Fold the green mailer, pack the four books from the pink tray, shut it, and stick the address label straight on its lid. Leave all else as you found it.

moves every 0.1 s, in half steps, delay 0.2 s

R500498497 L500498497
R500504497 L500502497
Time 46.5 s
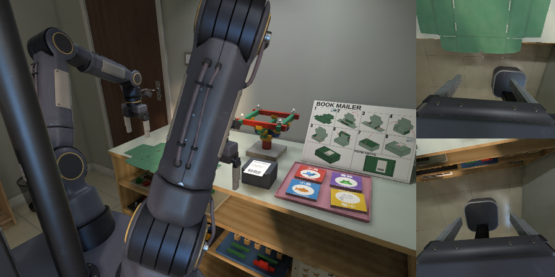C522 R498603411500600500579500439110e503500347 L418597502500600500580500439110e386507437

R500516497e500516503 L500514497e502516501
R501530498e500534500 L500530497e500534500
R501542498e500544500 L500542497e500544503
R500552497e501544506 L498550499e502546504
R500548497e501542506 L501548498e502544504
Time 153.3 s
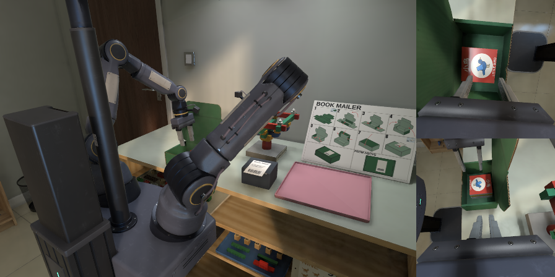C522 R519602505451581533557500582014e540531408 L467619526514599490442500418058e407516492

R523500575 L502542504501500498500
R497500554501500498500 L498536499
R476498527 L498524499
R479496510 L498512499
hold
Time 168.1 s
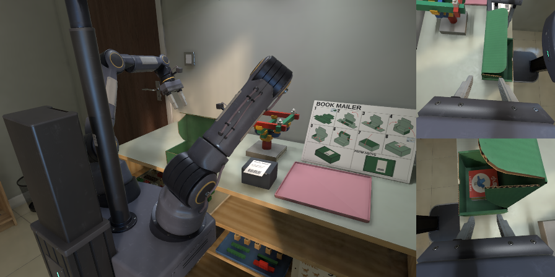C522 R503618507463589527559500581050e534530422 L460583556536590475441501419057e400523504

R487536505 L581500447519500525500
R496526499 L577500449517500524504
R500514497 L573506451516500523500
L564516457515500520500
R500510497 L539532476511500512500
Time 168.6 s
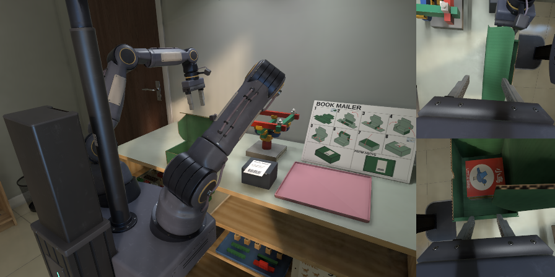C522 R499629509466590525559500581050e533534429 L482582543510599493442500419073e417520496

L510540490504500505487e519504494
L485540480e491490489
L471534461500500497480
L466528454
L466528454504500498500
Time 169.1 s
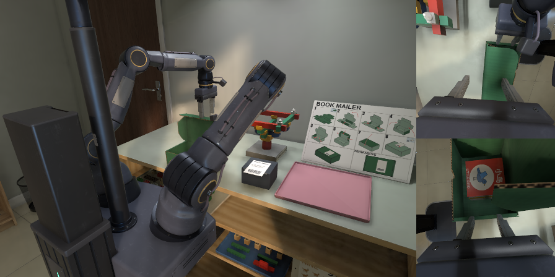C522 R499629509465590525559500581050e533534429 L489591535500600500442500419073e423519491

L468532456512502494500
L468534456519500487500
L470536459523500482500
L471540461524500483500
L474542467523500484500
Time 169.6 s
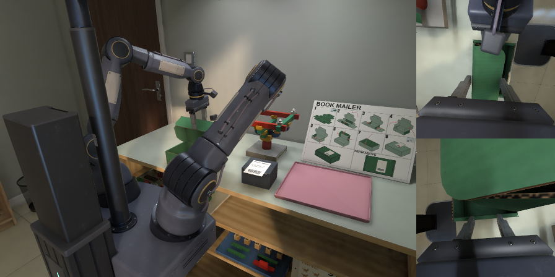C522 R499629509465590525559500581050e533534429 L481599524506599509442511419058e413512484

L479542474519500487500
L485540480511500491500
L490534486505500496500
L493526493
L495518497
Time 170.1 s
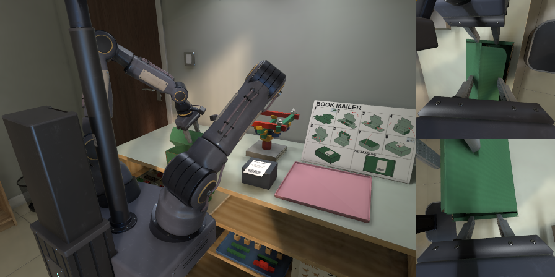C522 R499629509465590525559500581050e533534430 L475610516520594527445534424054e405508476

L498510499
hold
hold
hold
L501508498
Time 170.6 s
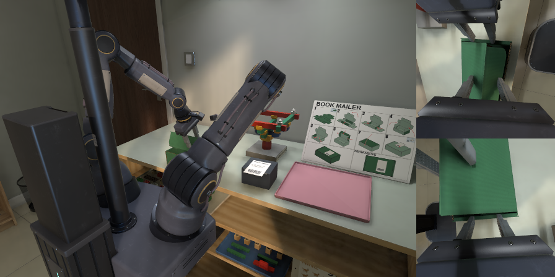C522 R499629509465590525559500581050e533534429 L474614515520594528445535424054e407508476

L504518498
L504522501
L503522502
L500522500
R500510497 L498520499
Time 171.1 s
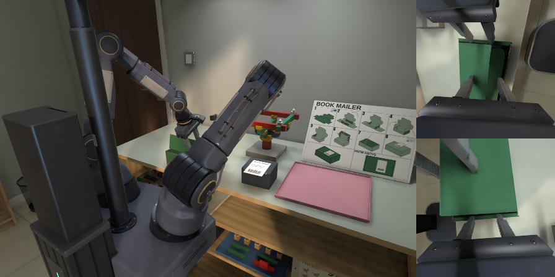C522 R499629509465590525559500581050e533534430 L475618514520594528445534424054e410509477

L498518496
L496516495500500500512
L495514494
L492514490500500500528
L489512485499500502500
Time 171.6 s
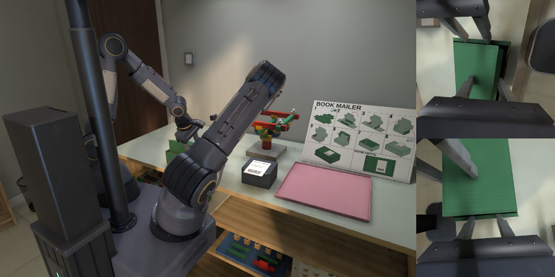C522 R499629509465590525559500581050e533534430 L475622514521594528445535424054e413510477

L488512482499500502534
L487516484495500504500
R501506496498500499495 L485518483491500506512
R509490491 L485522483487500508500
R519468484498502499490 L487522484486500510500
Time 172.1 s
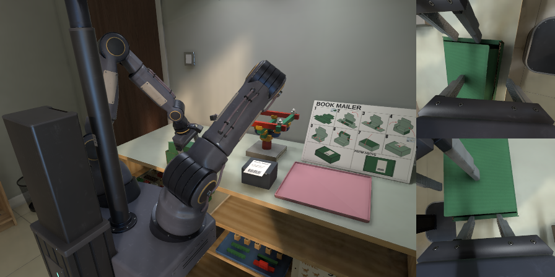C522 R499629509465590525559500581050e533534430 L472626510519595526445532423102e415510476

R528446471500512507500 L492518487488500511500
R534442455497526518500 L494516491489500509500
R535460446495542528500 L499514494
R530476443495552535500 L498512499
R530484443495556538500 L498506499
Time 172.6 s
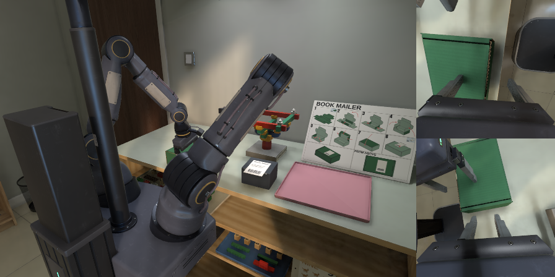C522 R507618500460586530573510568040e535528414 L470632507511598516443519420102e417513482

R532486444495556538500 L498500499
R533486442495558538500 L498482499
R532486444495556538497 L499460502497496500493
R533486442494556540500 L495440514497484500500
R533486442494558540500 L491436530496468499481
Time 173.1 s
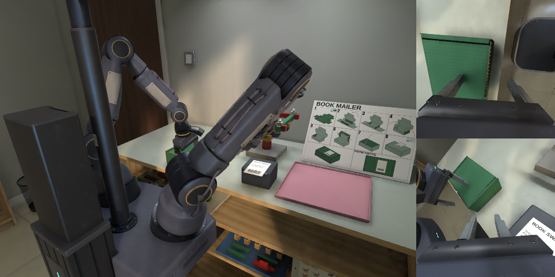C522 R516614484453572551588542521040e536525391 L470628507511598515443519420102e414512482

R533486445495556538500 L489454544494452498500
R536488445495556538500 L488474555491440499488
R537488443495558538500 L488484560491434499500
R536488442495558538500 L486486559491432499488
R537488440495556538500 L487486557491434499500
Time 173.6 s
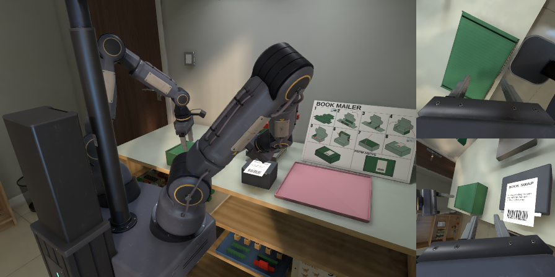C522 R525611470461560570568570478037e530521378 L468617518506599513480514403071e409511481

R538490441495556538500 L487486557494436498489e523510509
R537496443495556538500 L487484557494436498500e525510510
R536504445496552537500 L488484555491434499488
R522518464498534523500 L487486557491434499500
R508532486499514509500 L488486555491436499492
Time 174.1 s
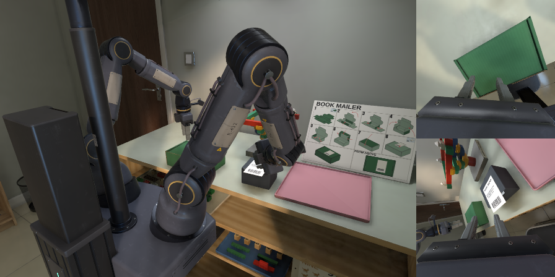C522 R536609454483553583519584450037e516514372 L465613534501600507542506409041e414513484

R500524497 L490486549494444498500
L494490537496458499500
L495494518497478498500
L497498505
hold
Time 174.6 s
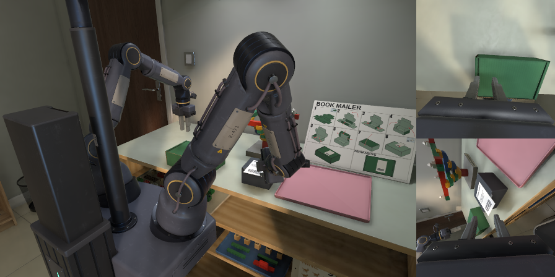C522 R538614451488553584507585448037e519516370 L463610546500600500580500441028e419517490

L498500499502500501500
hold
hold
hold
hold
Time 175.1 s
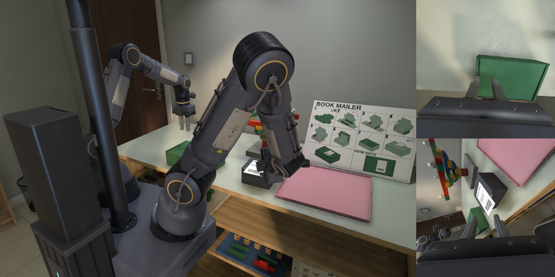C522 R538614451488553584507585448037e519516370 L463610547500600500581500442028e420518490

hold
L496500499
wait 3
R499514504515500503500e544536472
R498528510531500505500e589578450
R499540516545500505500e616616452 L501498498
R496548519553500505497e625646468
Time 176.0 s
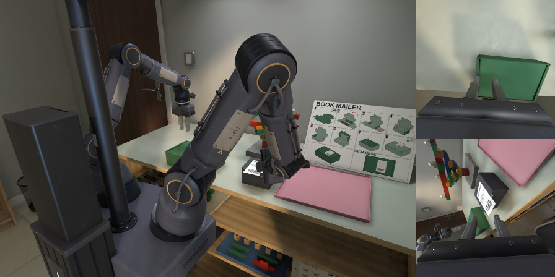C522 R538616452488546588506589454037e528524365 L462611547500600500581500442028e419518490

R494546525549500507500e604654480
R493540531540500506500
R492524536522500503500
R491510540509500501496
R492502536
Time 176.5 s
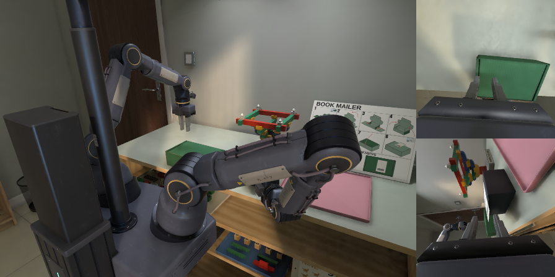C522 R538627458486507599501600493034e551556359 L463610547500600500581500442028e419518490

R494502530
hold
R497500505500502500470
hold
R498498499
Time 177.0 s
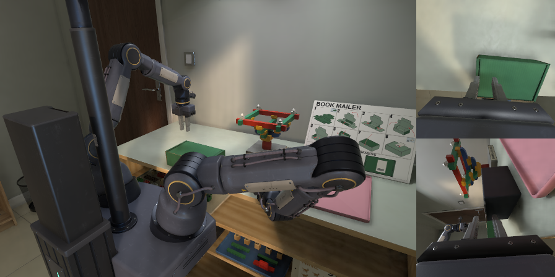C522 R536629467486503599500600497023e556565362 L462610547500600500581500442028e419518490

hold
R498500499498500499500
hold
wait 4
Re497512483
Re489540453
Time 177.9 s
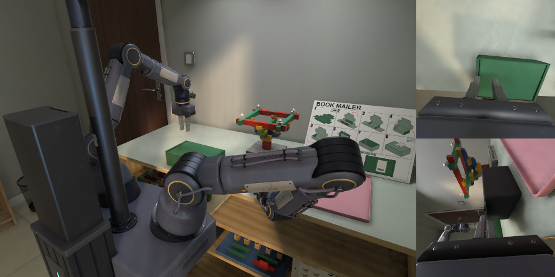C522 R536629467487503599500600497000e556565362 L462610547500600500581500442028e419518490

Re482556434
Re476566430
Re472570435
Re470574442
Re470570452 Le502500501
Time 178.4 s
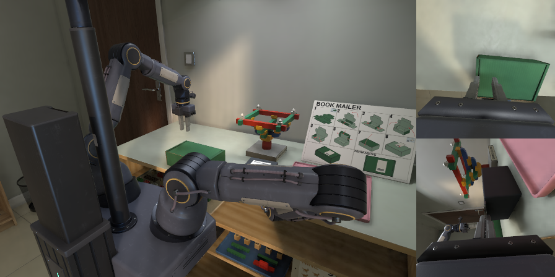C522 R536629467486503599500600497000e552576350 L462610547500600501581500442028e419518490

Re469570461
Re471560468
Re471558472
Re472554478
Re474550484
